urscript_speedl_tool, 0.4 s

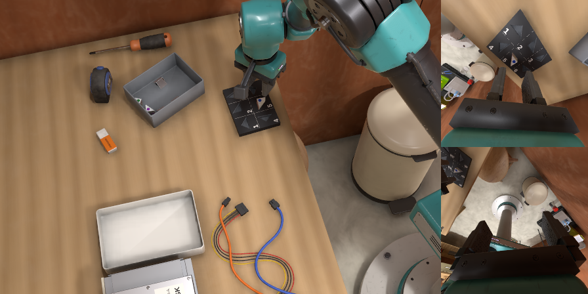R 215 853 897, 0 100 0, 41 0 91, 94. L 40 1039 756, 1 100 -1, -82 1 57, 32. Camera 1128, -4 87 50, 100 4 0

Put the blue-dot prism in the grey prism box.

speedl(in_tool([0.000, 0.000, 0.000, 0.00, 0.00, 0.00]), a=5) # right
rq_move(0) # right
speedl(in_tool([-0.003, 0.004, 0.023, 0.00, -0.02, -0.09]), a=5) # left
rq_move(167) # left
